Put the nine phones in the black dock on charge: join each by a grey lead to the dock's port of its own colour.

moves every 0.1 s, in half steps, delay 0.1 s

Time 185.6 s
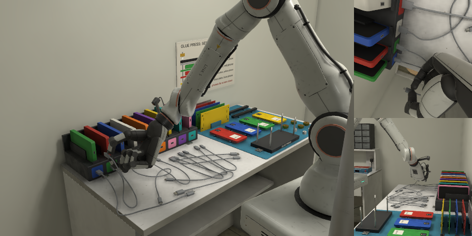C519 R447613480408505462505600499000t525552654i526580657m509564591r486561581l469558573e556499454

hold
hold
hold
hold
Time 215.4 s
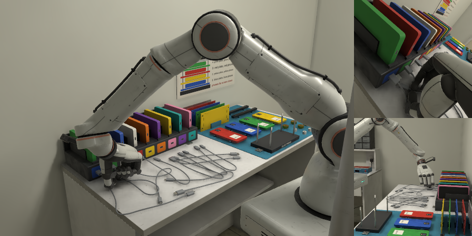C519 R449643492491599513544492589000t524552654i526579657m509562605r486557593l469556585e524518435

Rt501504500i501494499
Rt500504500i500494498
Rt500504500i500495499
Rt500504500i500499499
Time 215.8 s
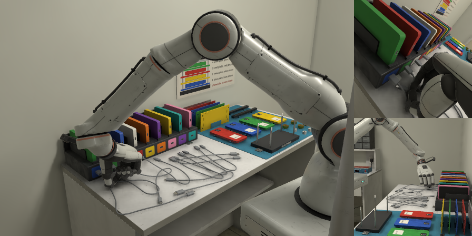C519 R449643493491599513545492589000t524556655i527574658m509562605r486557593l469556585e524518435

Rt501510495i502489493m500500498r500500498l501500498
Rt504520488i505479486m500499495r500500496l501500496
Rt505528482i507471479r500500496
Rm500500495r500500496l501501496
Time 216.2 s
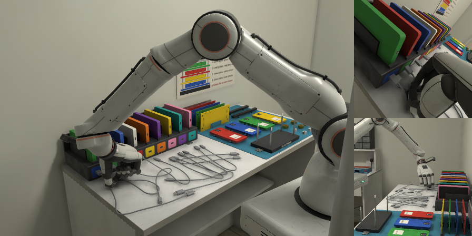C519 R449643493491599513545492589000t524557655i526574657m509562603r486557591l470556583e524518435

Rm500500495r500500496l501501496
R504498498r500501496
R510496497m500500496r500501496l500501497
R517492493500504500500m500500496r499501496l500501497
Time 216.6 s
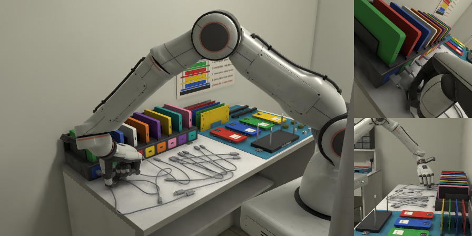C519 R449643492491599513545492589000t525558654i527573657m509561597r486557586l470557578e524518435

R521488492500514500500t504527483i506474480m500500496r499501496l500501497
R519484491500526500500t503523486i505477483m500500496r499501496l500501497
R511476493500532500500t503519490i505481487m500501496r500501496l500501497
R500470494500532500500t503517490i504482488m500501496r500501497l500501497
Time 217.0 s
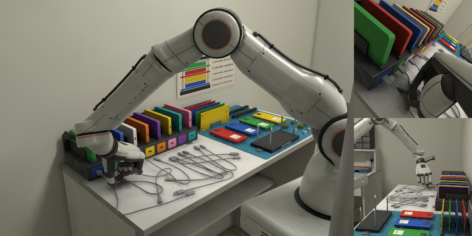C519 R453641491492599514554492584000t525557654i527573657m509562592r486558581l469558574e525517434

R490464499500534500500t503520489i505479486m500502498r500502499l500501498
R486468505498530500500t503523486i505477483m500502499
R483478509498524500500t504525484i506475481r499502500
R483488511500516500500t505528482i507472479l501500501
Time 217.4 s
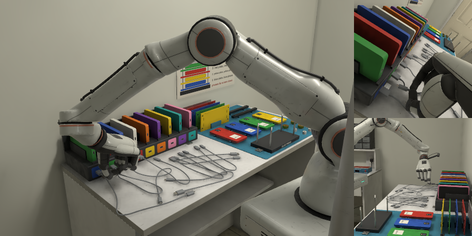C519 R451634491495599516572493569000t524557655i526573658m509564588r486560579l469560571e521522435

R487494509m500500501
R494496505
Rt504527483i506474480
Rt503523486i505477483m500501499r500501498l500500499
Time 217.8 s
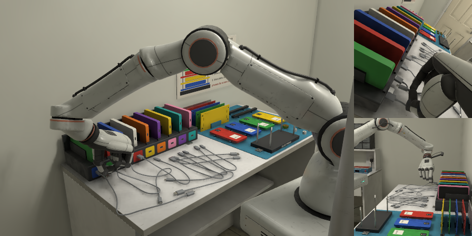C519 R448633493497599516577492564000t525557655i527573658m509564589r485561579l469560572e519527437

Rt503519489i505480486m500501497r500502497l500501498
Rt502515492i503484490
Rt502513493i503486491m500500499r500501500
Rm500499501r500500501l501499501
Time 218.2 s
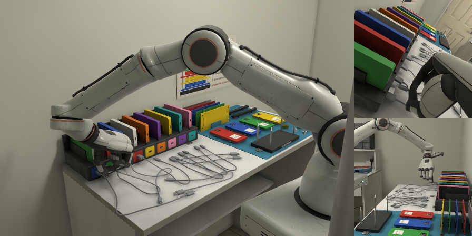C519 R448633493496599516577493564000t524557655i527573658m509565586r486562577l468561570e519527437

Rm500499502
Rr500499501
Rl501500501
Rm500500501
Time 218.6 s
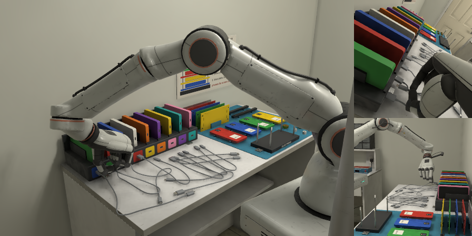C519 R448633493496599516577493564000t524557655i526574658m509564588r486562578l468560571e519527437

R502498500
R500498504
R498498506
R495496508
